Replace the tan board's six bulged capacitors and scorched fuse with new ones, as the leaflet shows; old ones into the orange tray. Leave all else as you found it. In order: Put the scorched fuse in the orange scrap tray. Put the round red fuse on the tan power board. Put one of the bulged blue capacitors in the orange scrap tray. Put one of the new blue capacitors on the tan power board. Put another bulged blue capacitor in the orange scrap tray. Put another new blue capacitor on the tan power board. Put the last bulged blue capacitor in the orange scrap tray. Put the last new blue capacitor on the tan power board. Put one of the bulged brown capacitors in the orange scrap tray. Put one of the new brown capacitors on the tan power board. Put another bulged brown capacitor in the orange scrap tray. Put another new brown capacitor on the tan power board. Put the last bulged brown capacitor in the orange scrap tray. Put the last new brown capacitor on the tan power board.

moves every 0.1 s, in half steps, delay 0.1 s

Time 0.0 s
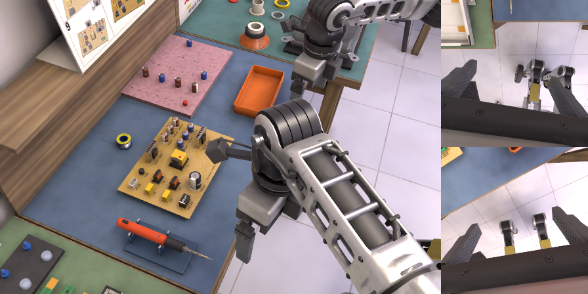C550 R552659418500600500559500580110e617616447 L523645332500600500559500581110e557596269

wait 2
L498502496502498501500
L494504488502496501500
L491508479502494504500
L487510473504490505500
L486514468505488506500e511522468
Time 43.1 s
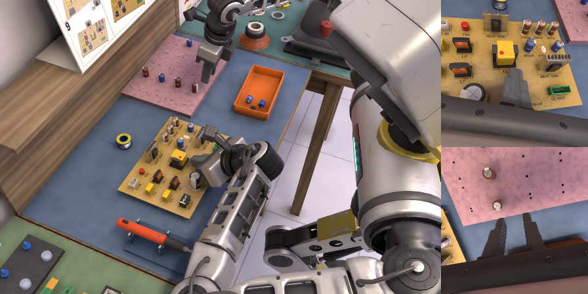C550 R492682463480598509540500592026e568630490 L492690400439563549563500578000e498660306

R389502524508498520500
R395502523508500520500
R420504519507500515500
R446502513505500511500
R473500507
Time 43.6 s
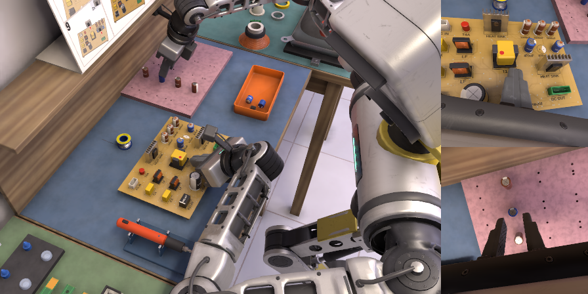C550 R469683468466593515539500592026e555629486 L492690400440563549563500578000e498660306

R490502503
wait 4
R500502500
hold
R500502500
hold
hold
R499516502
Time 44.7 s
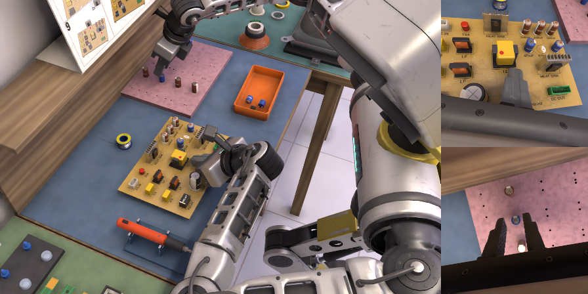C550 R468683468465593515539500592026e554630485 L492690400440563549563500578000e498660306

R499528502
R499532502
R499528502
R500518500
R500506500500500500474
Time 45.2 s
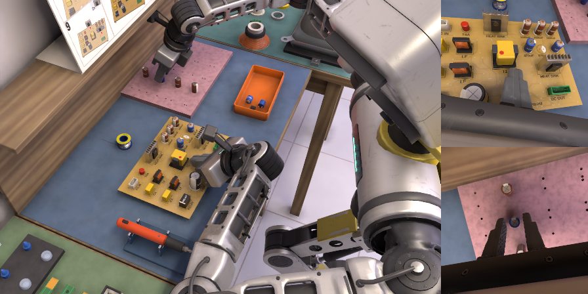C550 R468689469465593515539500592026e554632486 L492690400440563549563500578000e498660306

hold
hold
hold
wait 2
R499486502
R500472500
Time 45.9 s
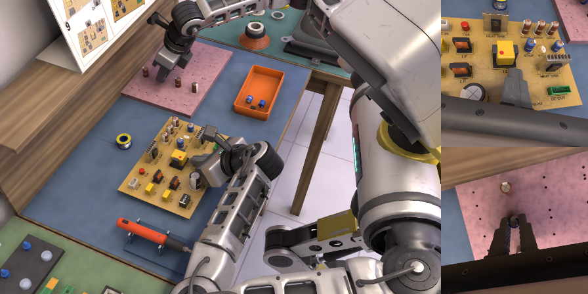C550 R468688469465593515539500592014e554632486 L492690400440563549563500578000e498660306

R505462496500502500500
R515462486500504500500
R536476467500512500500e518484506
R557492448500520500500
R561496436500534500500
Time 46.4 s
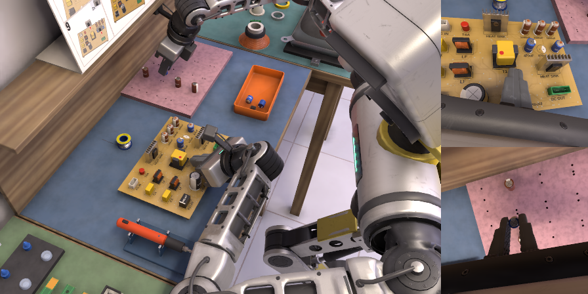C550 R474681463466592517545500589014e557628487 L492690400440563549563500578000e498660306

R551494433500546497500
R531492443500544497500
R513494458500540500500
R506494460500544500500
R503492455498552499500
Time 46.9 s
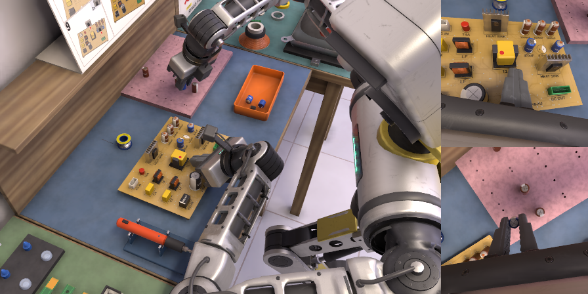C550 R484679449475592529575500566014e548625481 L492690400440563549563500578000e498660306

R503494448498558499500e439480454
R505496442500564500500e436478444
R506498437500568500500
R507500436500568500500
R507502436500568500500e451478435
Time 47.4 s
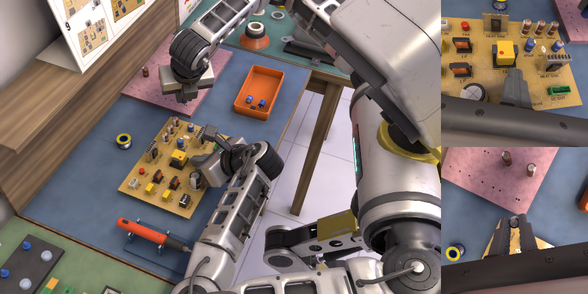C550 R485677431497592538600500507014e532620467 L492690400440563549563500578000e498660306

R506502437500566500500e458476438
R504510444499558502500e466494451
R504524456499546502500
R502536477500526500500
R499538492
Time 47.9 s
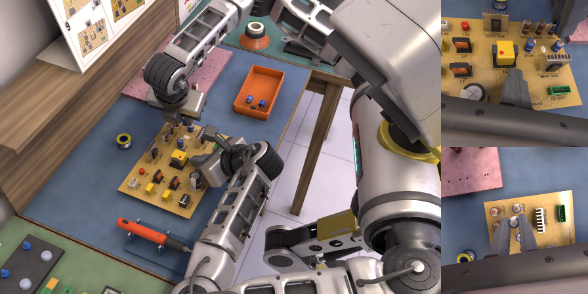C550 R487682418515592536592500461014e523620455 L492690400440563549563500578000e498660306

R498526499498502499500
hold
hold
hold
R499510502500502500500
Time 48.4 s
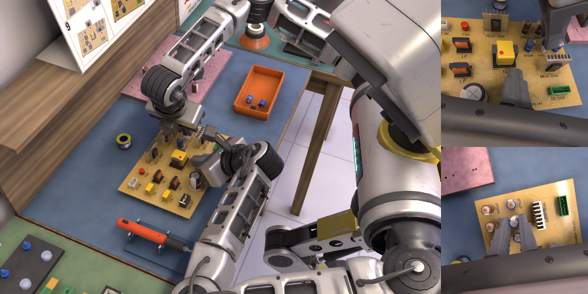C550 R487685418515593535592500460014e523621454 L492690400440563549563500578000e498660306

R497520500500504500500
R497520500
R498514499
R500508500
hold
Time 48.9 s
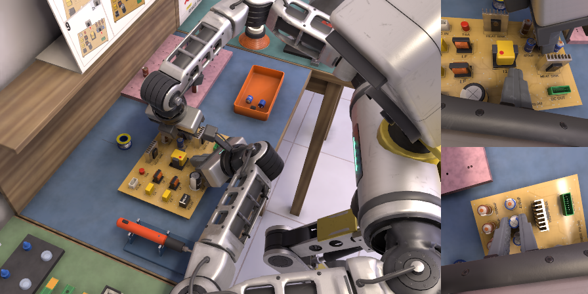C550 R487689418516592535591500458014e522623454 L492690400440563549563500578000e498660306

hold
R499508502
R499514502
R499520502
R499526502
R500524500
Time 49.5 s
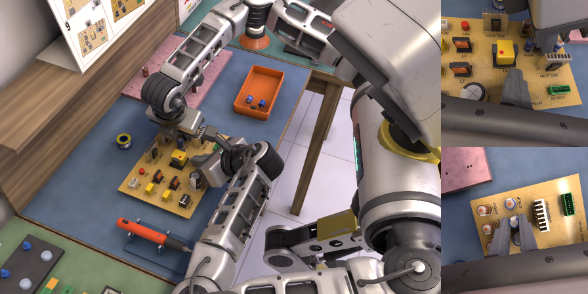C550 R487689418516592535591500458014e522624454 L492690399440563549563500578000e498660306

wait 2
R500518500
R500512500
R500506500
R500500500
hold
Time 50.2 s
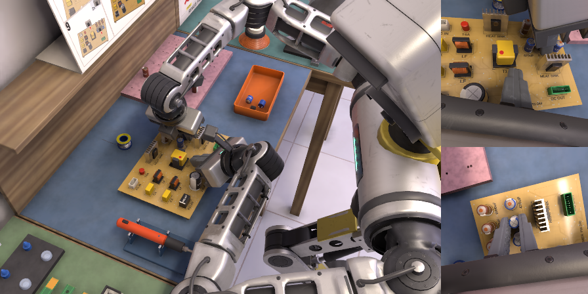C550 R486689418516592535591500458014e522624454 L492690400440563549563500578000e498660306

R500498500
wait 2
R500498500500500500512 L501518498
R500498500499500502500 L502522497
R501500506489500505500 L502524497
R505504513479498509500
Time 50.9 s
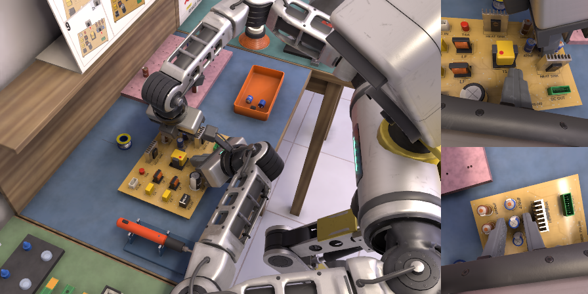C550 R487689418515593534591501459026e523623456 L492690400439562550563500578000e498660305

R508504523465498514500
R510502524457498518500
R509502521464500516500
R505502513475500511500
R500502507487500505500
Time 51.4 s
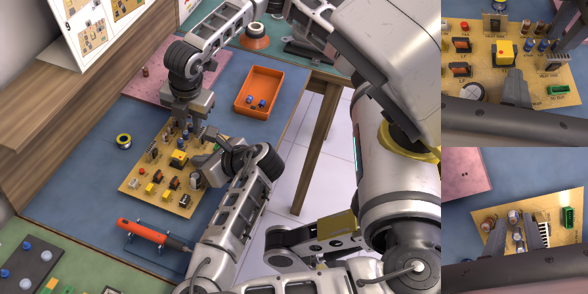C550 R489689424500600502591501459026e538627475 L492690400439562550563500578000e498660305

hold
hold
hold
R500502500501500498474
hold
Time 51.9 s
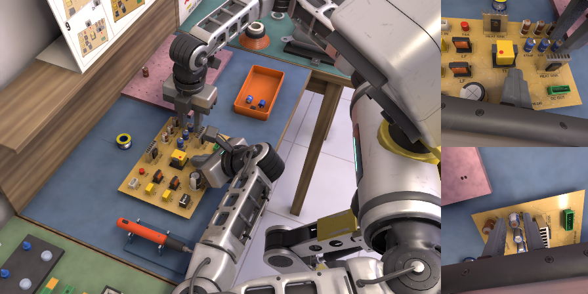C550 R489689424500600500591500459015e539628476 L492690400439562550563500578000e498660305

R500500500500500500500
hold
R497496500
R499488502
R499474502
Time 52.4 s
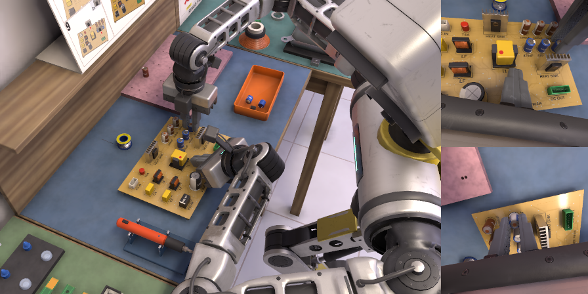C550 R489687424500600500591500459014e539627476 L492690400439562550563500578000e498660305

R499458502e504478498
R506456505498492499500e512478504
R519464514500480500500
R535478527500464500500
R550492541501448498500
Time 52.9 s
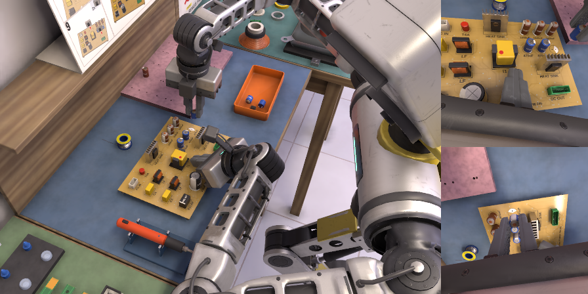C550 R494678427499600500596501474014e545624479 L492690400439562550563500578000e498660305

R559502548501440498500
R563506550500438497500
R565506549500436497500
R565506549500436500500
R564504548500436500500
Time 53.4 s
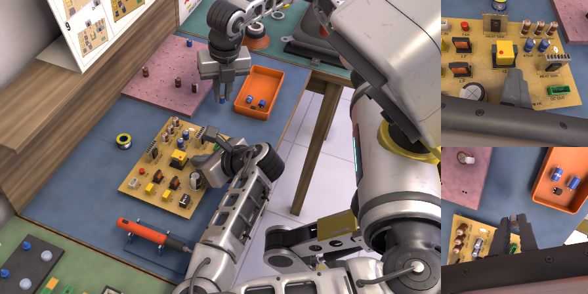C550 R513679442499600500593501537014e564630489 L492690400439562550563500578000e498660305

R563504550501434498500
R563504550501434498500
R564504548501436498500
R562504547501438498500
R556506545501442498500
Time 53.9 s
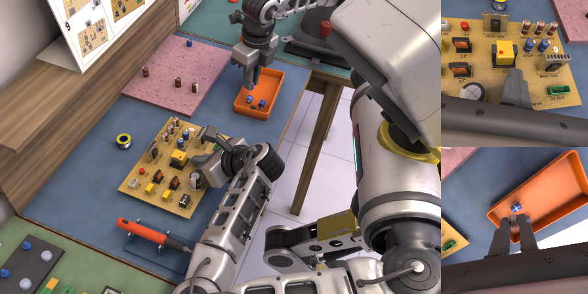C550 R530679455499600500555500583014e588637493 L492690400439562550563500578000e498660305

R544508534501454498500
R526514521500472497500
R510514510500488497500
R502508504500496500500
hold
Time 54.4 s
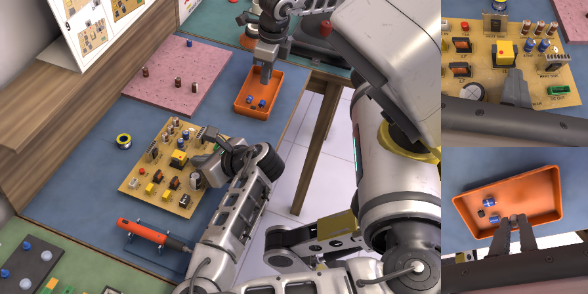C550 R536682459500600500539500592014e598641492 L492690400439562550563500578000e498660305

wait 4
R497502500
hold
R497500500
R497500500
hold
R499504502
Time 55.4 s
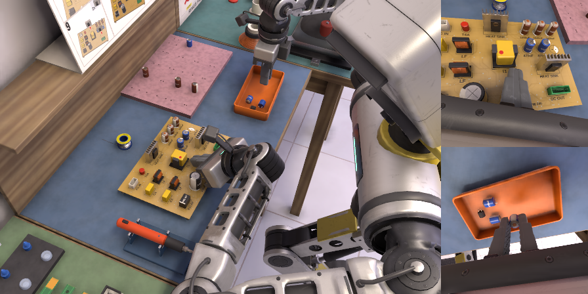C550 R535682459500600500539500592014e598641492 L492690400439562550563500578000e498660305

R499518502 L500520497
R500534500 L500516497
R500538500 L498514499
R500534500
R500520500
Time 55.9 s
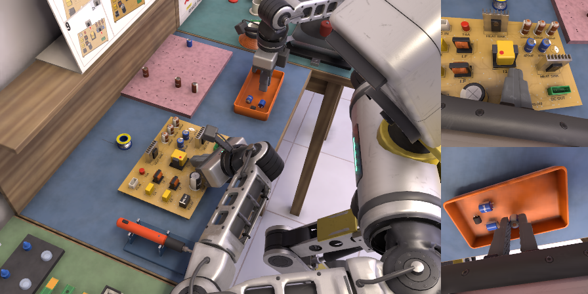C550 R535689459500600500539500592014e599641492 L492690400440563549563500578000e498660306

R500508500
hold
hold
R500500500500500500512
hold
R498498499
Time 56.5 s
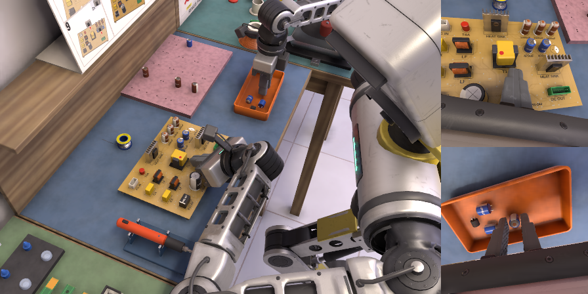C550 R535690459500600500539500592026e600641492 L492690400440563549563500578000e498660306

R497480500
R495462504
R483462517500500503500
R465472534503500507500
R443486552505500511500
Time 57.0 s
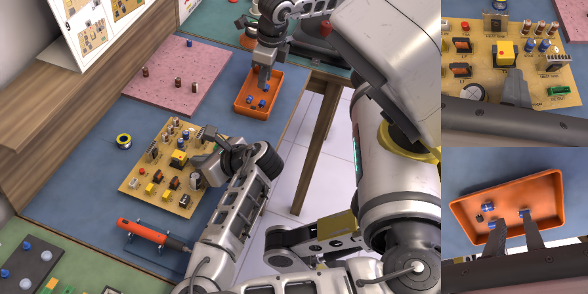C550 R532682463497600501539500592026e598640492 L492690400440563549563500578000e498660306

R428498566507500515500
R422504574508500516500
R420504578508500516500
R418502576507500517500
R418504576509500519500
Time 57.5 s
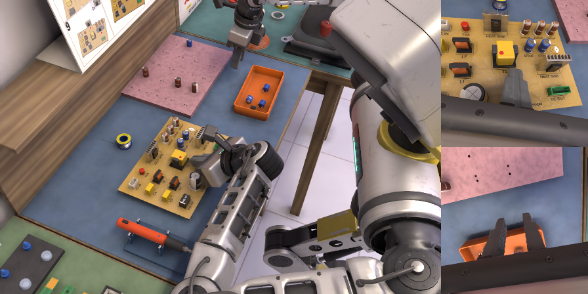C550 R511682482483598507539500592026e590639493 L492690400440563549563500578000e498660306

R418504576509500519500
R418504576507500517500e461486499 Le500502500
R419502575507500517500
R424500571510500517500
R443504555508500513500
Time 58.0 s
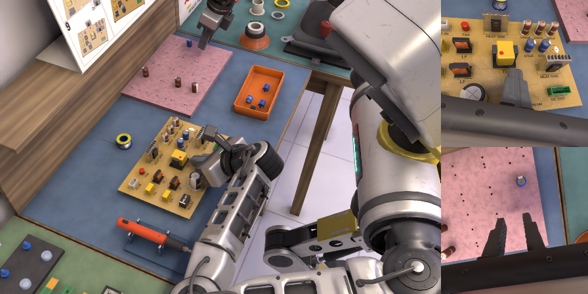C550 R491682500470594512539501592026e579636493 L492690400440563549563500578000e498660306

R462502536
R480502518502500504500
hold
hold
hold
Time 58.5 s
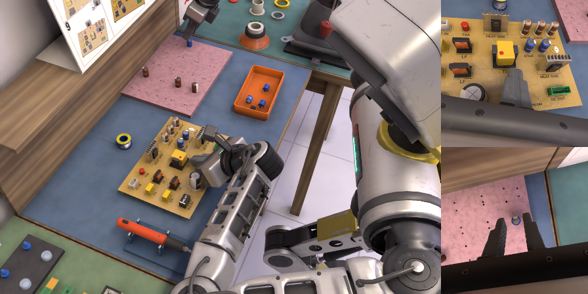C550 R484683507465592515539500592026e575635492 L492690400440563549563500578000e498660306

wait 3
R500502500
hold
hold
R500514500
R500528500
R499534502
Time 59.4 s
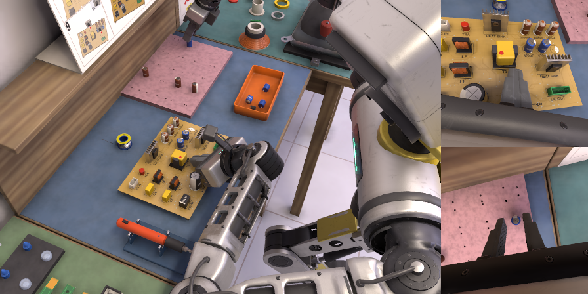C550 R484687507465592515539500592026e575636492 L492690400440563549563500578000e498660306

R500528503
R499516502
R500506500500500500474
hold
hold
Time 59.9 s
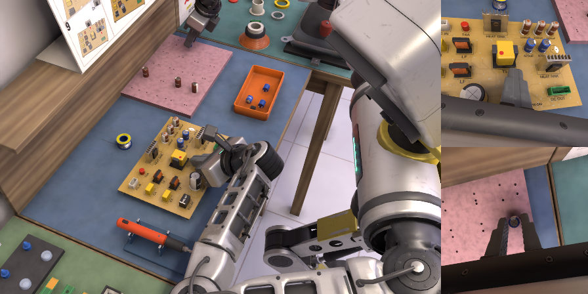C550 R484689507465592515539500592014e576637492 L492690400440563549563500578000e498660306

hold
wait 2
R499488502
R500476500
R507474490500504500500
R518482476500508500500
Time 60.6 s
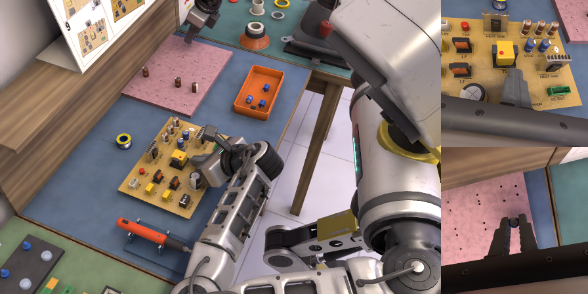C550 R486685506465592516541500591014e576636492 L492690400440563549563500578000e498660306

R534490453500512500500
R546496429500518500500
R543496415500528500500
R534490408498538499500
R516484403498550499500
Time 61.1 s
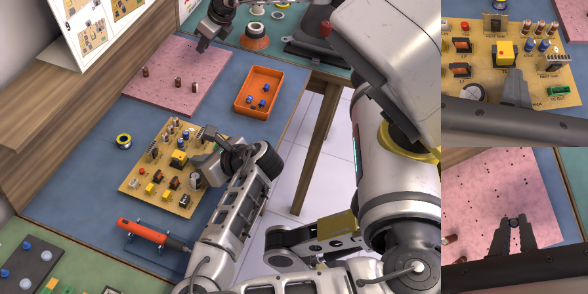C550 R495682487468592523559500581014e582637493 L492690400440563549563500578000e498660306

R498478403498558499500e424468490
R488480400498562499500
R485482401498564499500
R486490399498564499500
R486496399500566500500
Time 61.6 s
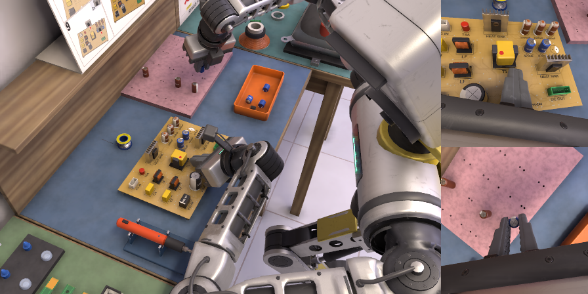C550 R493677458489592537596500530014e557628486 L492690400440563549563500578000e498660306

R486500396500566500500e394476439
R487502395500564500500e403460426
R486502396500562500500e417446416
R485502401499560502500e431448414
R488512420499550502500e449474431
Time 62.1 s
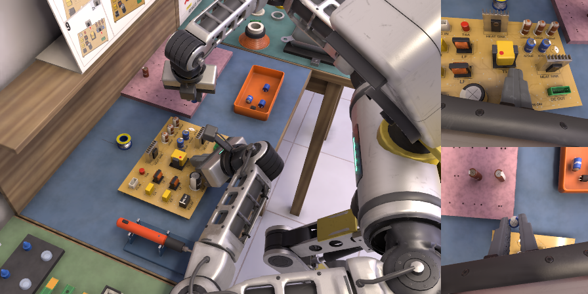C550 R490678430511592538596500472014e532617465 L492690400440563549563500578000e498660306

R494526444499534502500e464500454
R495536472497518500500
R497536490
R500522500
R500508500
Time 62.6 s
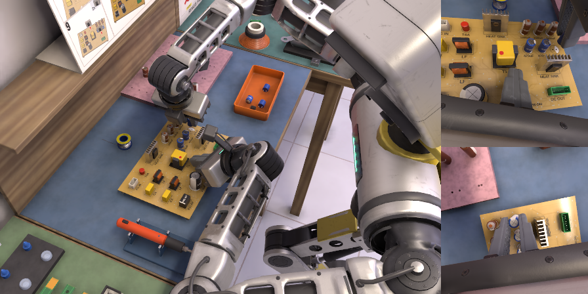C550 R489685424515592535592500461014e526619459 L492690400440563549563500578000e498660306

hold
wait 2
R499510502
R499520502
R500522500
R498516499
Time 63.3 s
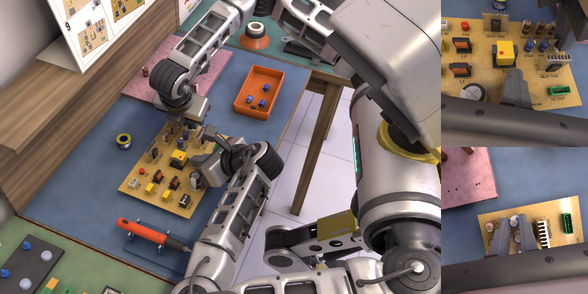C550 R489688424515592535592500461014e526621459 L492690400440563549563500578000e498660306

hold
hold
R500502500
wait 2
R499508502
R499514502
R499520502
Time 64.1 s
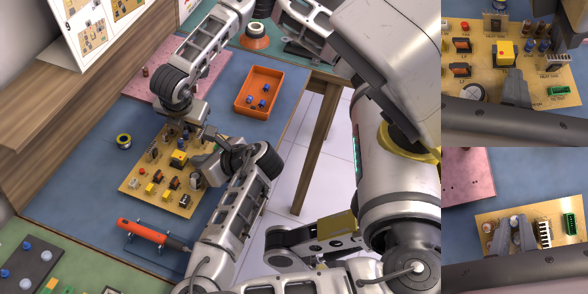C550 R489689424515592536592500461014e526622459 L492690400440563549563500578000e498660306

R499524502
R500524500
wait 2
R500518500
R500510500
R500504500
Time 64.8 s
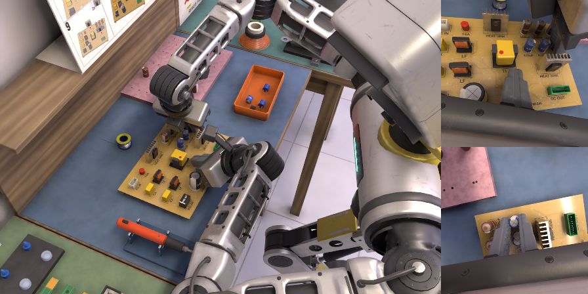C550 R489689424515592536592501461014e525622459 L492690400439563549563500578000e498660306

R500500500
R500498500
hold
hold
R500498500500500500512 L502518497
R500496500 L502522497
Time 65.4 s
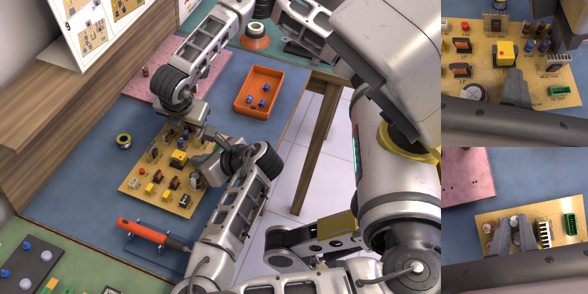C550 R489689424514592536592500461025e526622459 L492690400439562549563500578000e498660306

R500482500 L502524497
R497470500498500499500
R489470505490500503500
R480478510480502508500
R469490515468502514500 L500524497
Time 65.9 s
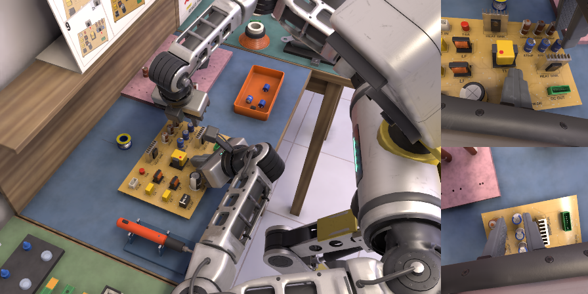C550 R488682425512595529592500461026e529620462 L492690400439562550563500578000e498660305

R462500515460502518500
R465512514461502516500
R475520511472502512500
R487528505485500507500
R494530501e502506504
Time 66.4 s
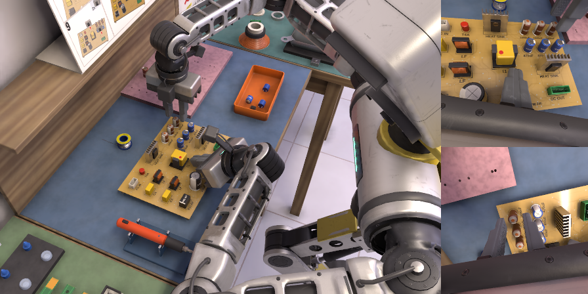C550 R480686428500600500592500460026e536626473 L492690400439562550563500578000e498660305

R497520500
hold
hold
hold
R500502500500502500474
hold
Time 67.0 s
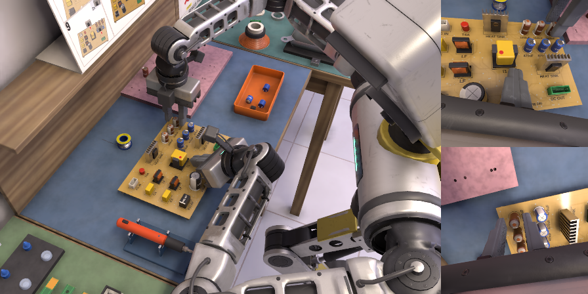C550 R480688428500600501591500459015e536626473 L492690400439562550563500578000e498660305

R499502502498500499500
hold
R499496502
R499486502
R499470502
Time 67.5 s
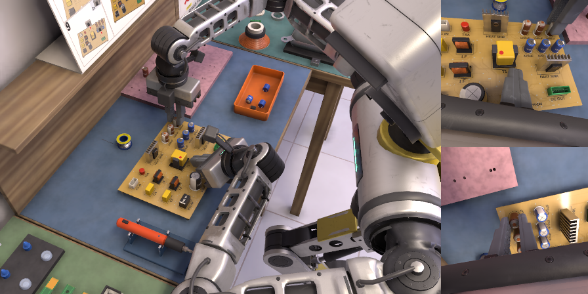C550 R480686428500600500591500459014e536625473 L492690400439562550563500578000e498660305

R500458500
R506456505500492500500
R518464516500480500500
R536478528500464500500
R555494540501450498500
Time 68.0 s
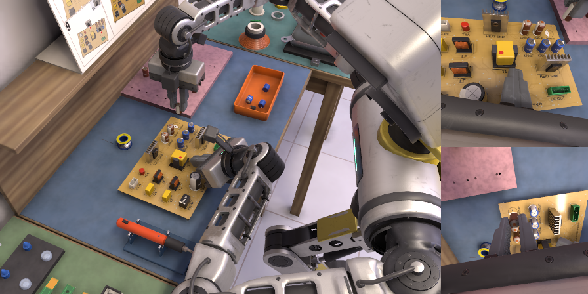C550 R485677431499600500596500473014e541622476 L492690400439562550563500578000e498660305

R567502548501440498500
R570506550501436498500
R568506549498436499500
R568504549498436499500
R569504552501436498500
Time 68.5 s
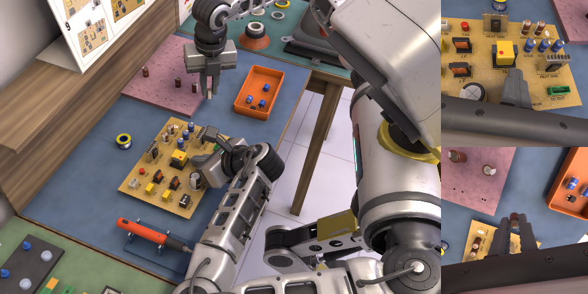C550 R503677445499600499595501532014e561628488 L492690400439562550563500578000e498660305

R570504550501434498500
R568504549501434498500
R570506550501436498500
R565506549501438498500
R561504546500442497500
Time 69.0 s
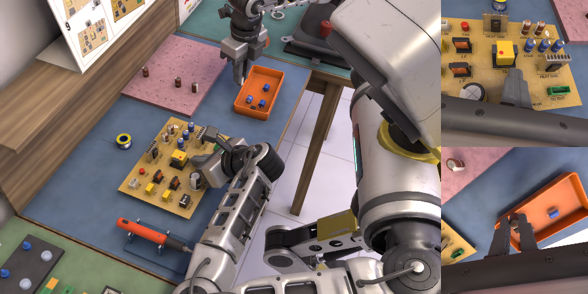C550 R523678458499600500560500580014e585636493 L492690400439562550563500578000e498660305

R547508534500454497500
R528514520500472500500
R512514511500488500500
R504508505501496498500
hold
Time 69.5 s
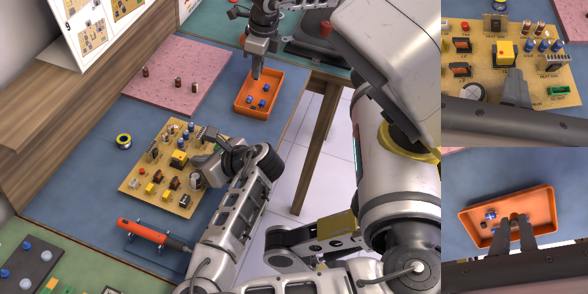C550 R530681464500600500539500592014e595640492 L492690400439562550563500578000e498660305

hold
hold
R498518499 L500520497
R497536498 L498516499
R498540499 L498514499
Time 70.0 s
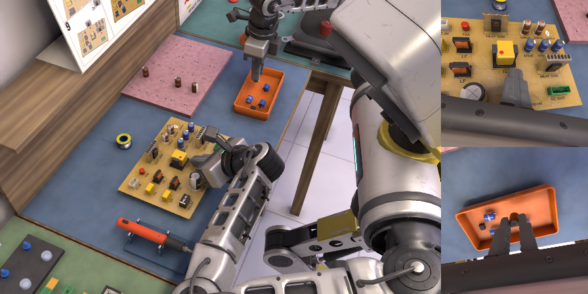C550 R530684463500600500539500592014e595640492 L492690400439562549563500578000e498660305

R498534499
R497520500
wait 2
R500500500
R500500500500500500512
hold
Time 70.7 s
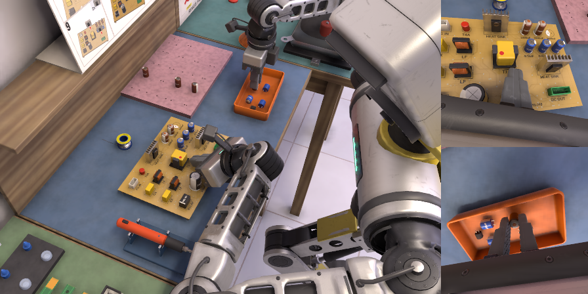C550 R530689463500600500539500592014e595640492 L492690400440563549563500578000e498660306

hold
hold
hold
hold
R499498502
R497484500
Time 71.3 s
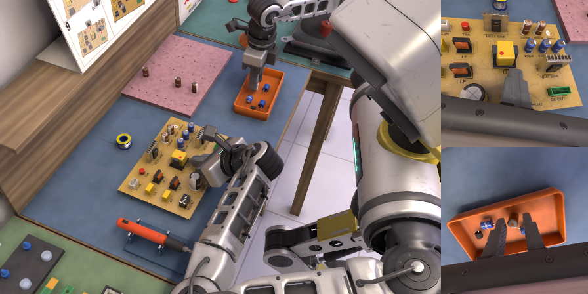C550 R530689463500600500539500592026e595640492 L492690400440563549563500578000e498660306

R494470498
R478468496
R459474495
R434488492
R415500491e421468497
